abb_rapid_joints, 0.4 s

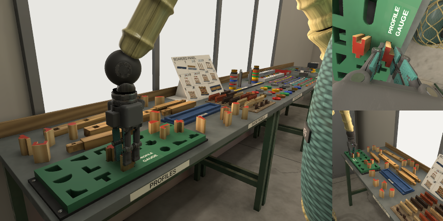R joints 146 -12 24 114 -9 -30 -36, 610 50 60, 0 0 -100, -94 33 0, 23. Torso joints 550. Base. Camera 301 518 354, 37 -88 -29, -92 -39 1
MoveAbsJ [145.5,-11.9,24.4,114.4,-8.8,-29.9,-36.2], vmax, fine, tool0;
g_MoveTo 23.0;
Set_torso [549.5];
Set_base [0.0,0.0,0.0];

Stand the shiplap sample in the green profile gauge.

MoveAbsJ [144.8,-12.3,24.1,114.3,-9.0,-29.1,-36.1], vmax, fine, tool0;
g_MoveTo 13.4;
